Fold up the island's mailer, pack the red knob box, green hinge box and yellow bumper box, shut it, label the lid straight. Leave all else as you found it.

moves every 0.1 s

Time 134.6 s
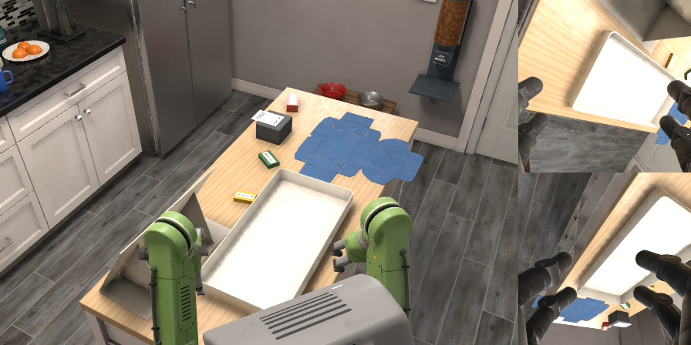C540 R550728445493591541401497490055t518464647i518535647m482535647r482465647e560726366 L458724437502586550492450586109t518563647i518438647m482438647r482563647e462724351

B505438588
B505438588
B505437588
B505437588
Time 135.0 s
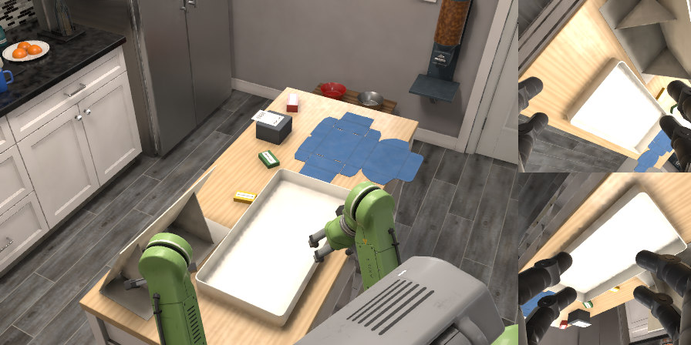C540 R537728454483591538406497465055t518464647i518535647m482535647r482465647e567726380 L450724423490586549471450582109t518563647i518438647m482438647r482563647e476724341

B505438588
B505439586
B505441583
B504443580
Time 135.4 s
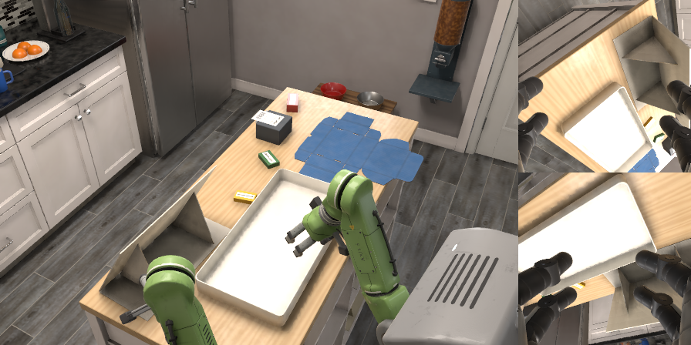C540 R524728459474591533418497443055t518464647i518535647m482535647r482465647e571726395 L447724408478586545451450572109t518563647i518438647m482438647r482563647e492724335

B504445577
B503448574
B503451570
B503454565
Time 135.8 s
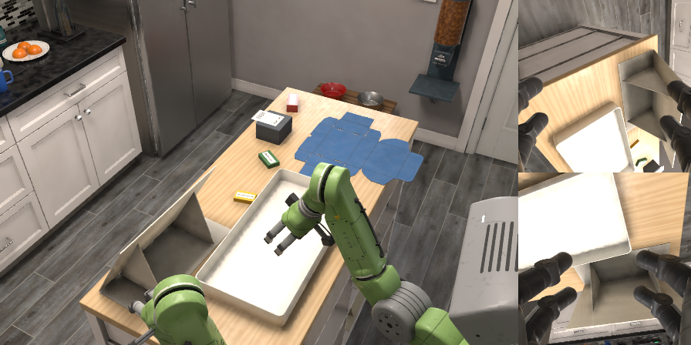C540 R510728461467591526432497426055t518464647i518535647m482535647r482465647e570726408 L447724394468587539437450560109t518563647i518438647m482438647r482563647e506724333

B502457559
B502461554
B502466549
B502470542
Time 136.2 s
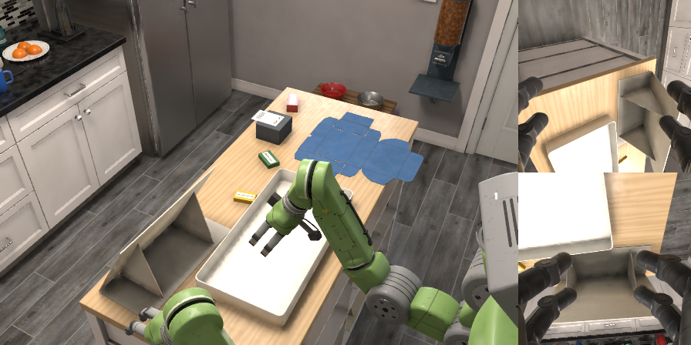C540 R501728461463591521445497417055t518464647i518535647m482535647r482465647e568726418 L448724385463586533428450549109t518563647i518438647m482438647r482563647e517724334

B500475535
B500480528
B500485521
B500490514
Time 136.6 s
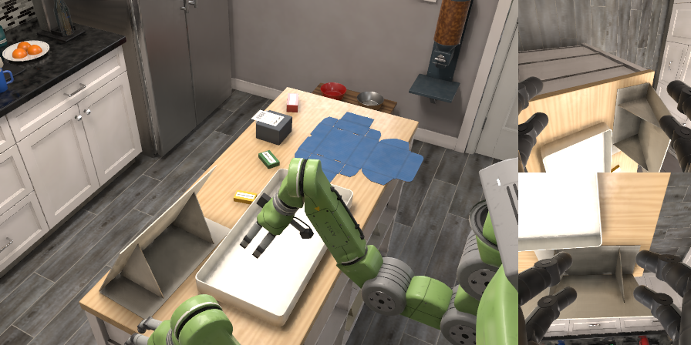C540 R495728460462591517452497412055t518464647i518535647m482535647r482465647e566726423 L450724380460586530424450542109t518563647i518438647m482438647r482563647e523724335

B500495507
B500497502
B500493500
B500487500
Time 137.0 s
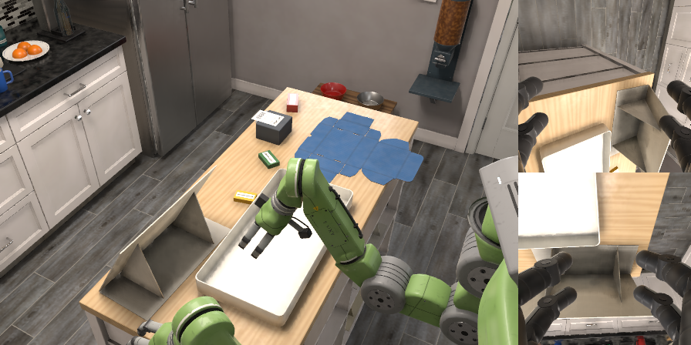C540 R495728460462591517454497412055t518464647i518535647m482535647r482465647e567726425 L450724379460587530424450541109t518563647i518438647m482438647r482563647e524724336

B500480500
B500473500
B500466500
B500461500
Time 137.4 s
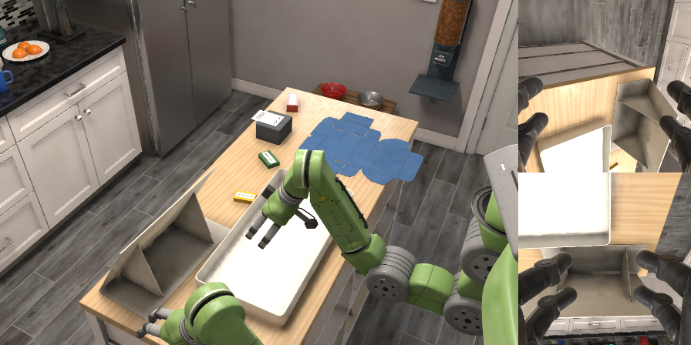C540 R500728469462591517454497411055t518464647i518535647m482535647r482465647e572726434 L455724388460586530424450541109t518563647i518438647m482438647r482563647e529724345

B500456500
B500451500
B500447500
B500443500
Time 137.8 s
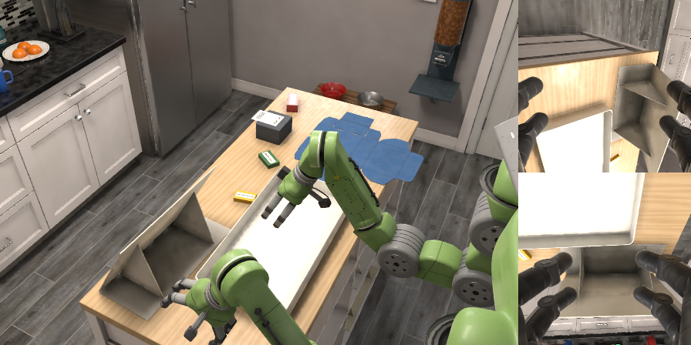C540 R509728487462591517454497412055t518464647i518535647m482535647r482465647e581726452 L465724406460587530424450541109t518563647i518438647m482438647r482563647e539724362

B500439500
B500437500
B499435500
B499433500
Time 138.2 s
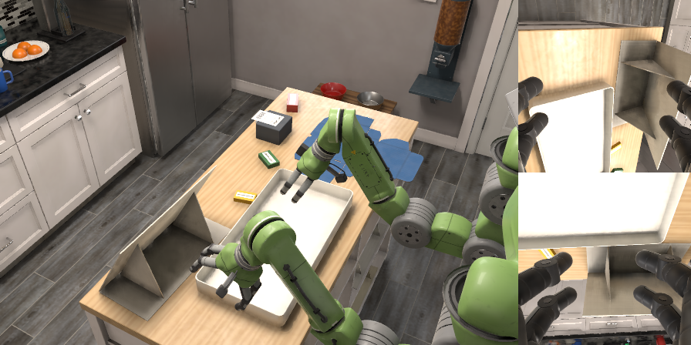C540 R522728510462591517454497412055t518464647i518535647m482535647r482465647e594726474 L478724429460587530424450541109t518563647i518438647m482438647r482563647e551724385

B500432500
B500432500
B500432500
B500434500
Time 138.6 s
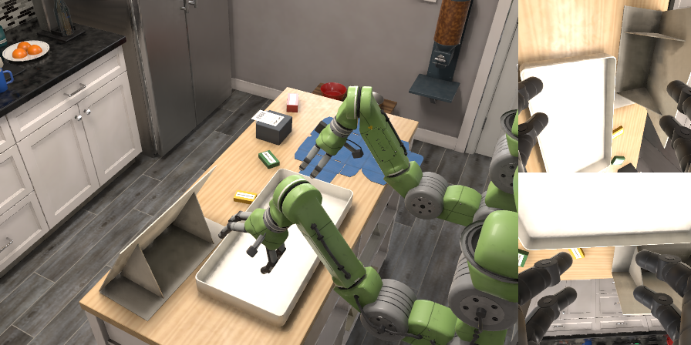C540 R536728535462591517454497411055t518464647i518535647m482535647r482465647e608726499 L491724454460587530424450541109t518563647i518438647m482438647r482563647e565724410

B500436500
B499438500
B499441500
B500445500
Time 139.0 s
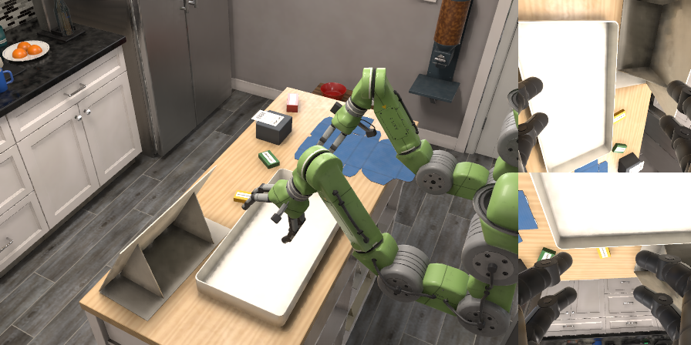C540 R549728558461591517454497411055t518464647i518535647m482535647r482465647e620726522 L504724477459587529424450541109t518563647i518438647m482438647r482563647e578724432

B500449500
B500454500
B500459500
B500465500
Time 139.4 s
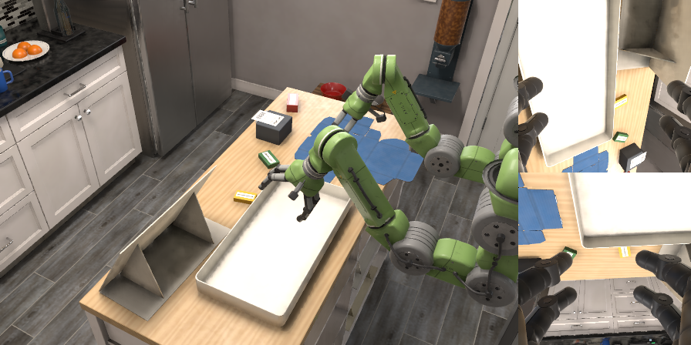C540 R558728575461591517454497411055t518464647i518535647m482535647r482465647e630726539 L514724494459587529424450541109t518563647i518438647m482438647r482563647e587724450

B500471500
B500477500
B500484500
B500490500
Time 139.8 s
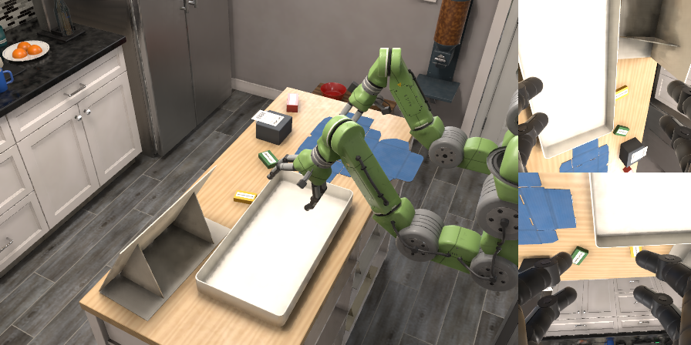C540 R563728584461591517454497411055t518464647i518535647m482535647r482465647e634726548 L519724503459587529424450541109t518563647i518438647m482438647r482563647e592724459

hold
hold
hold
hold
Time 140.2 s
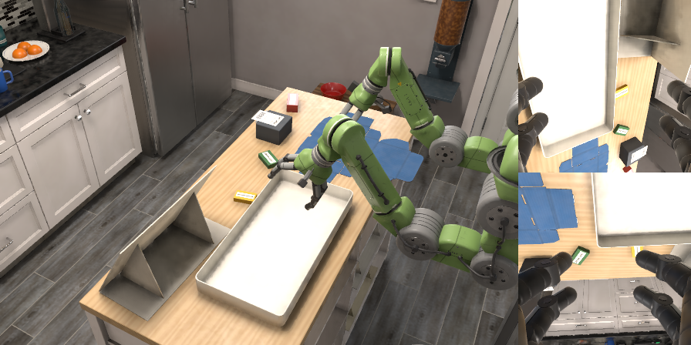C540 R563728584461591517454497411055t518464647i518535647m482535647r482465647e635726549 L519724503460587530424450541109t518563647i518438647m482438647r482563647e593724460

hold
hold
hold
B501498500
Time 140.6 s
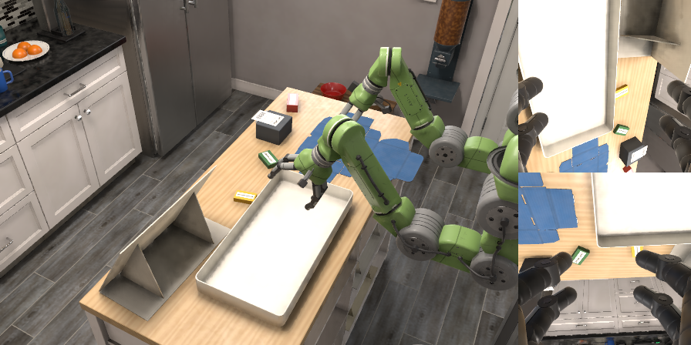C540 R563728584461591517454497411055t518464647i518535647m482535647r482465647e635726549 L519724504460587530424450541109t518563647i518438647m482438647r482563647e593724460

B502492500
B503485500
B505477500
B507470499
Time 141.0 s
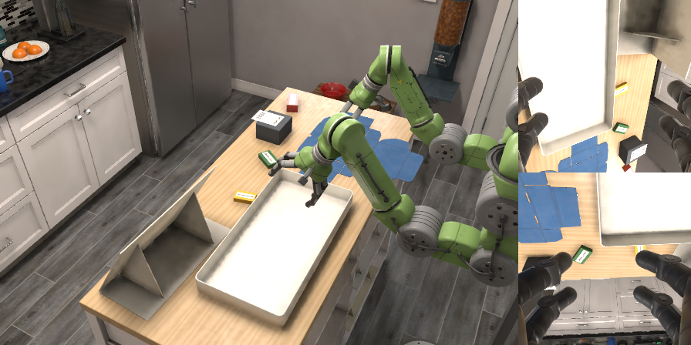C540 R564727588462591517454497411055t518464647i518535647m482535647r482465647e636726554 L520724507460586530424450541109t518563647i518438647m482438647r482563647e594724465

B508464499
B509458499
B511452499
B512446499
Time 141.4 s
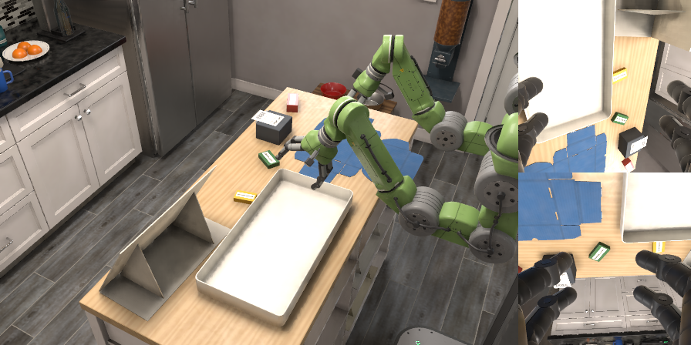C540 R570728607462591517453497412055t518464647i518535647m482535647r482465647e641726571 L525724526460586530424450542109t518563647i518438647m482438647r482563647e599724482

B513443499
B513439499
B514436498
B515434498
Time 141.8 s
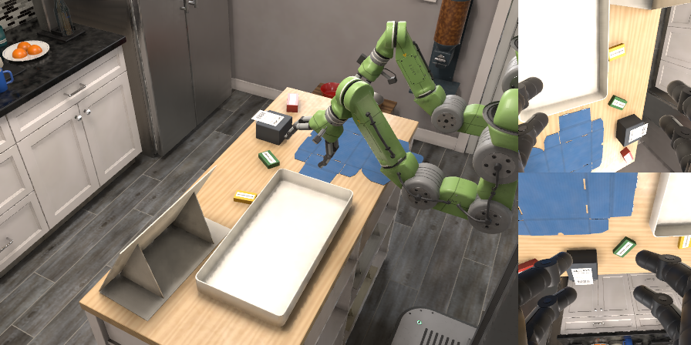C540 R577728631462591517453497412055t518464647i518535647m482535647r482465647e649726596 L532724551460587530424450542109t518563647i518438647m482438647r482563647e606724507

B515433499
B515433499
B515433499
B515434498
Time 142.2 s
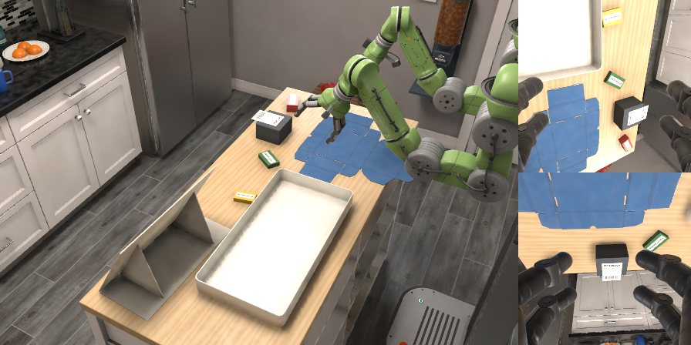C540 R586728660462591517453497412055t518464647i518535647m482535647r482465647e657726623 L541724579460587530424450542109t518563647i518438647m482438647r482563647e614724535

B514436498
B513439499
B513443499
B512447499
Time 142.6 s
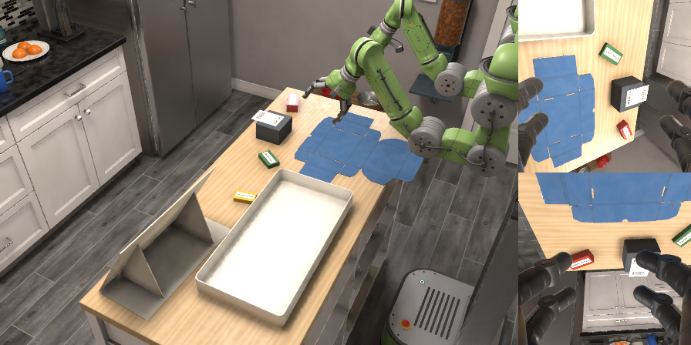C540 R594728686462591517452497412055t518464647i518535647m482535647r482465647e665726649 L549724606460587530424450543109t518563647i518438647m482438647r482563647e622724560

B511452499
B509458499
B508464499
B507471499
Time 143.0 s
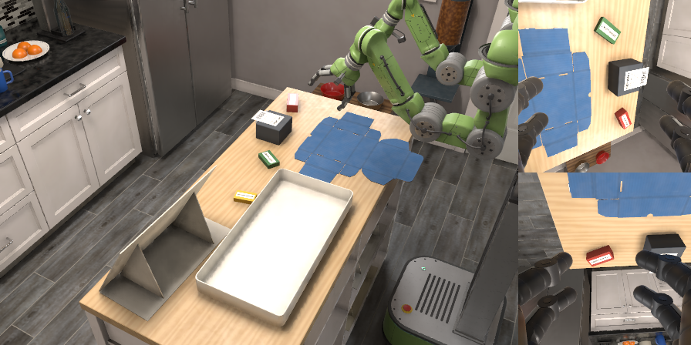C540 R600728704462591517452497412055t518464647i518535647m482535647r482465647e671726667 L554724624460587530425450543109t518563647i518438647m482438647r482563647e627724578

B505478500
B503485500
B502492500
hold
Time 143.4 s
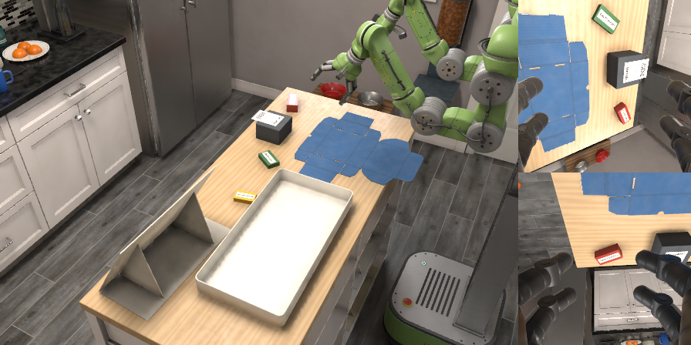C540 R602728711462591517452497412055t518464647i518535647m482535647r482465647e673726673 L556724631460587530425450543109t518563647i518438647m482438647r482563647e629724585

hold
hold
hold
hold
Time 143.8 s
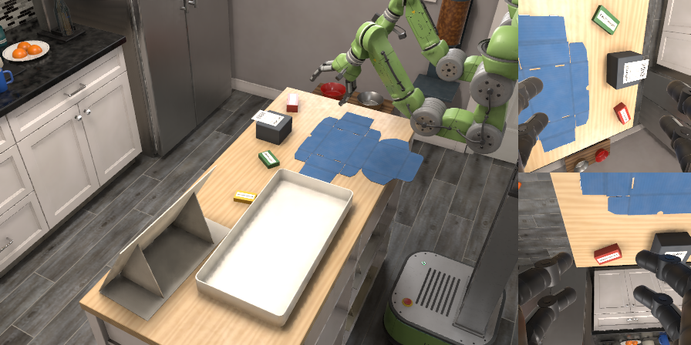C540 R602728710462591518452497412055t518464647i518535647m482535647r482465647e673726674 L556724630460586530424450543109t518563647i518438647m482438647r482563647e629724585

hold
hold
hold
hold
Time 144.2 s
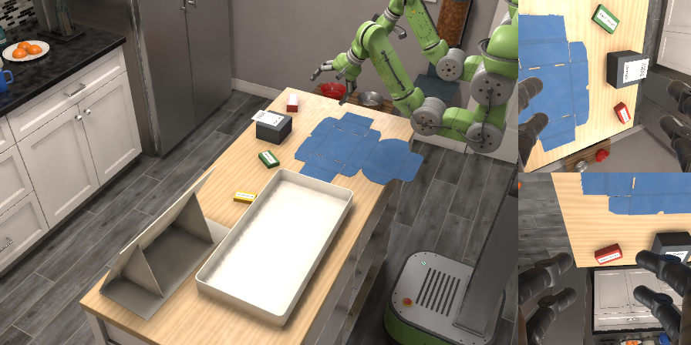C540 R602728711462591518452497412055t518464647i518535647m482535647r482465647e673726674 L556724631460587530425450543109t518563647i518438647m482438647r482563647e629724585

R503501496 L501502501499502500500
R512511484500501500500 L503514511493511500500t500506500i500494500m500494500r500506500
R521523470500502500500e527519477 L506528523487521500500t500510500i500488500m500488500r500511500
R527529462500503500500 L508536530484527500500i500490500m500490500r500510500
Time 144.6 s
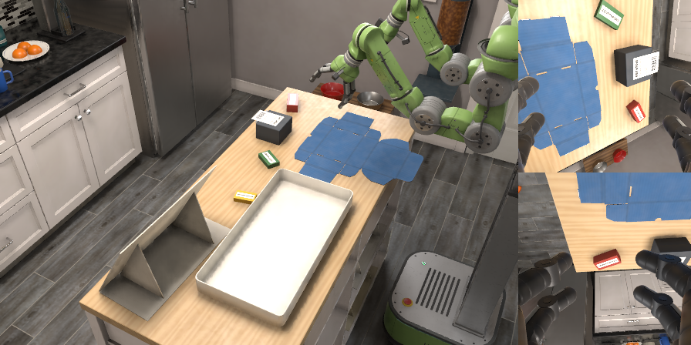C540 R606733704462591518451497413055t518464647i518535647m482535647r482465647e679731669 L557730635465590528432455558121t518569647i518431647m482431647r482569647e629724587

R528529461 L508537531484528500500t500505500
R527530461500502499500 L507537531485528500500t500502500
R526531462500503499500 L506537531486529499500
R526531462500503499500 L506537531487530498500
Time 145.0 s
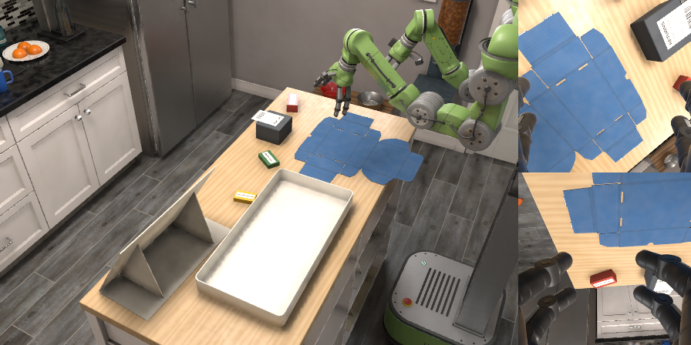C540 R617745688462590521448498415055t518464647i518535647m482535647r482465647e693742659 L560746648475595519462473588126t518574647i518426647m482426647r482574647e628723594

R526530461500502499500 L507537531488530497500
R527530461500502499500 L507537531489530496500
R527530461500503499500 L507537530490530496500
R527531460 L507537531491530495500
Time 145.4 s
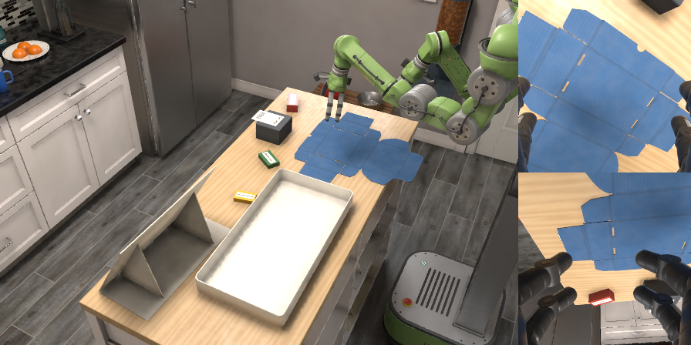C540 R628757673464590523444499417055t518464647i518535647m482535647r482465647e708751653 L562762660488599509502491600126t518574647i518426647m482426647r482574647e624721603

R527531461499502499500 L507537531493530495500
R527531461499503499500 L506537531494531494500
R527531461500503499500 L506535529494529494500
R526530461500502499500 L504521518496518497500
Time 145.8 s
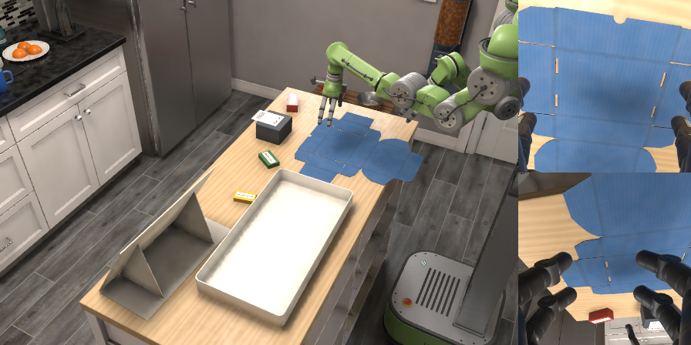C540 R639770657465590525441499419055t518464647i518535647m482535647r482465647e722757656 L565777673499600501543500590126t518574647i518426647m482426647r482574647e618717616

R527530461499502499500
R527530460499503499500 L501500499502501500500
R527530459
R527531459500502499500 L500499498501500500500
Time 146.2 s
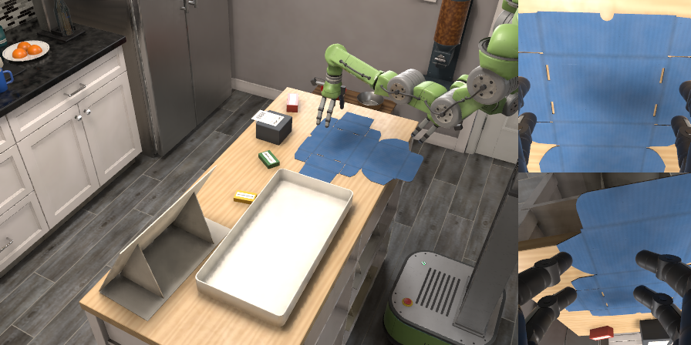C540 R650782641466590526438500421055t518464647i518535647m482535647r482465647e727759665 L566779675500600500549500587126t518574647i518426647m482426647r482574647e617716617

R525529462500502499500
R516518476
hold
hold
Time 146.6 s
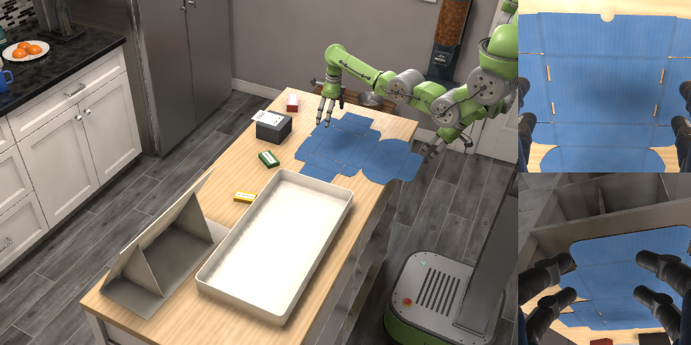C540 R656790632467590527437501422055t518464647i518535647m482535647r482465647e724760669 L565780675500600500549500587126t518574647i518426647m482426647r482574647e617716617

R501500498
hold
hold
hold
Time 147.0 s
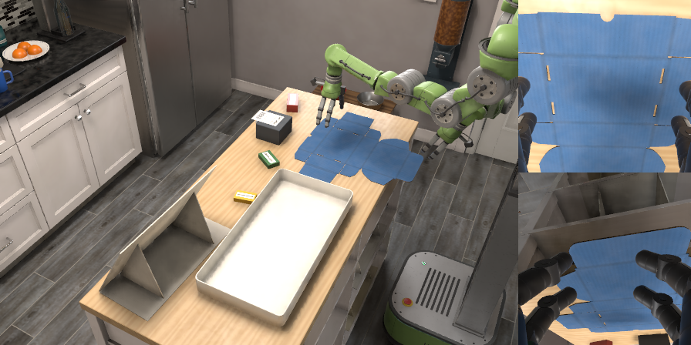C540 R656790631468591527437500422055t518464647i518535647m482535647r482465647e724760669 L565779675500600500549500587126t518574647i518426647m482426647r482574647e617716617

R500499499
L500499499
hold
L500499499
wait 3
R501502499 L501501499
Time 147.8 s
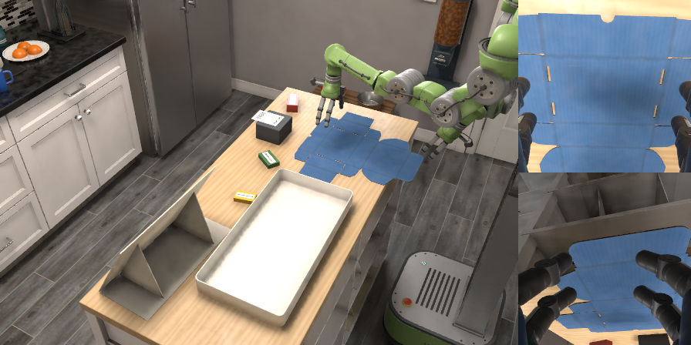C540 R656790631468591527437500422055t518464647i518535647m482535647r482465647e724760668 L565779675500600500549500587126t518574647i518426647m482426647r482574647e617716617

R501507499e500508500 L501507499e500507501
R501513499e500514499 L501513499e500514501
R501514499e500516499 L501514499e500515501
R500508500 L500507499e500508501
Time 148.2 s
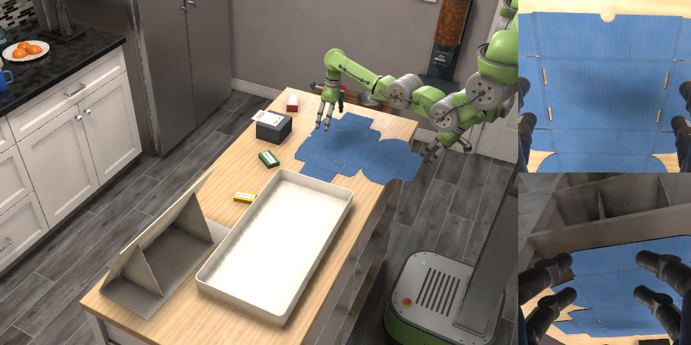C540 R656795631468591527437500422055t518464647i518535647m482535647r482465647e724764669 L565785675500600500549500587126t518574647i518426647m482426647r482574647e617721617

L501501499
R501499499500501500500
hold
hold
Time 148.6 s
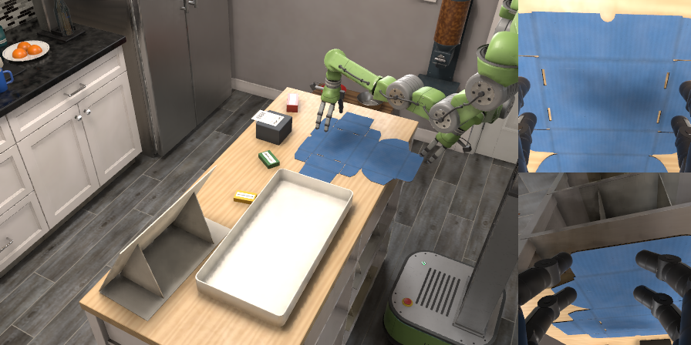C540 R656795631468591527436500423055t518464647i518535647m482535647r482465647e724765668 L565784675500600500549500587126t518574647i518426647m482426647r482574647e617721617

R504516497503500504500 L500522500
R506533496506500507500 L500544500
R507541497507500509500 L501555500
R506541497506500508500 L500548500
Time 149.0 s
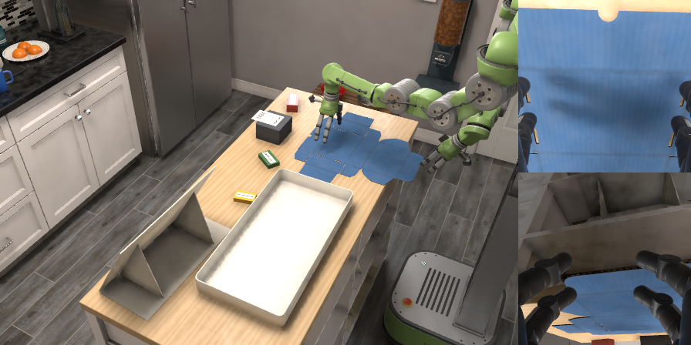C540 R658808631459585534436500423055t518464647i518535647m482535647r482465647e724767673 L565801675501600500549500587126t518574647i518426647m482426647r482574647e616726618

R505541498506499508500 L501537499
R503538498505499507500 L501524499
R502524499503499504500 L501516499
R501508499 L501514499
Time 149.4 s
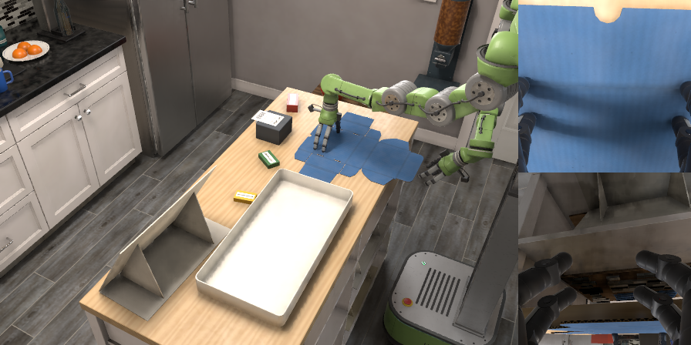C540 R659821630452579539437501423055t518464647i518535647m482535647r482465647e721768675 L565810676500600500549500587126t518574647i518425646m482425646r482574647e615728620

L502513498
hold
hold
Li500502501m500502501
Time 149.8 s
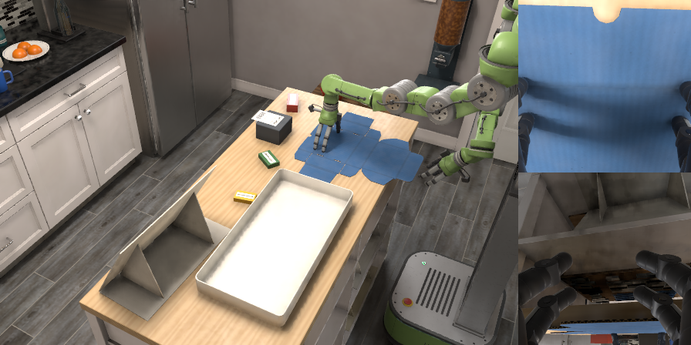C540 R659821630452579539437500422055t518464647i518535647m482535647r482465647e721767675 L565810676500600501549499587126t518574647i518424646m482424646r482574647e614728620

Lm500503501
R498500501 Li500503501
R496501501 Lm500504501
R496501501 Lt501500500i500504501
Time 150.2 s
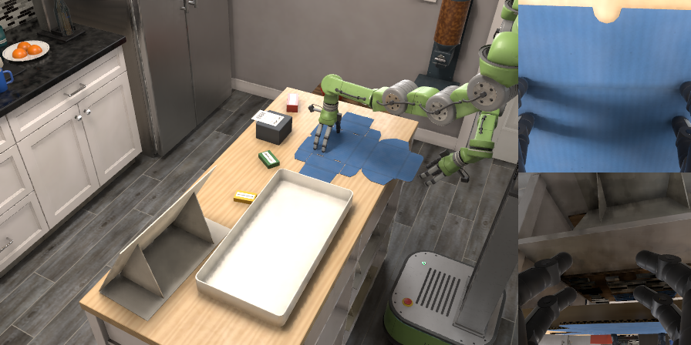C540 R658821630453579539437500422055t518464647i518535647m482535647r482465647e721768675 L565810676500600501549499587126t518574647i518425646m482424646r482574647e614728620

Lm500504502
R498500501
Li500504502m500505502
Li500504502m500505502
R493495504501501502500 Lr500499500
R484488509503501504500 L502514497i500505502m500506502
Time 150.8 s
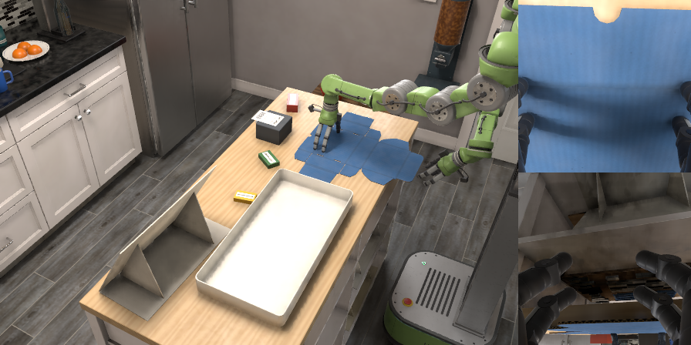C540 R657820631452578540437500423055t518464647i518535647m482535647r482465647e722768675 L565810676500600501549499587126t518574646i518425646m482425646r482574646e614728620

R477482512505501506500 L502516498m500506503
R474480514506501507500 L502517497
R471477517504501506500m500502500 L504517496i500505502m500507503
R470475518 Lr500497502
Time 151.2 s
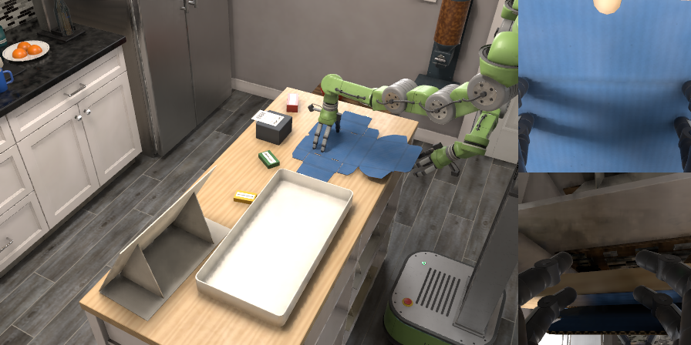C540 R648812636446571545436500423055t518464647i518535647m482535647r482465647e724768672 L564810676499600501549500587126t519575646i518425646m482424646r482576645e614727621

R471473518 Lt500498501m500508503r500496502
R470473520501501500500 Lm500509503
R468477521 Lt500497501i500506502r500495502
R465482523 Lt499497501
